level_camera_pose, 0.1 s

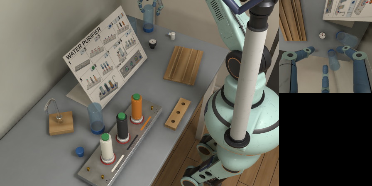R 56 969 1406, -1 100 -1, -67 0 74, 68, tips 0 -42 146, 36 21 146, -36 21 146. Base. Camera 1189, 0 75 66, 100 0 0
R514742601499600499433500574068t500500500i500500500m500500500 B500500500

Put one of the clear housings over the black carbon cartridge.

B504478500
